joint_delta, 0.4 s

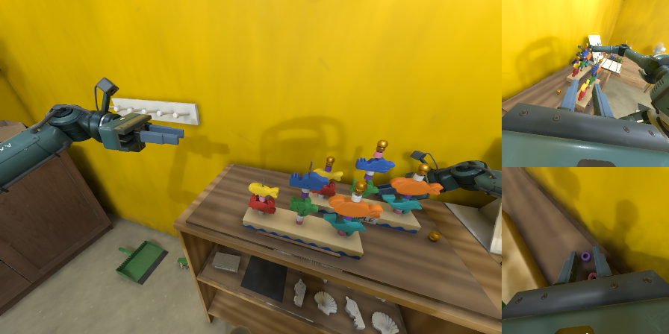R joints 96 74 -111 66 -38 49 -68, 564 -490 30, 58 45 -68, 61 -79 1, 29. L joints 78 56 -59 89 -28 66 -63, 489 147 273, -1 -99 -16, -100 1 -1, 27. Torso joints 278. Base. Camera 119 -5 409, 86 -4 -52, -5 -100 0

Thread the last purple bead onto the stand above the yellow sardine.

R500500500500500500500494 B500500500
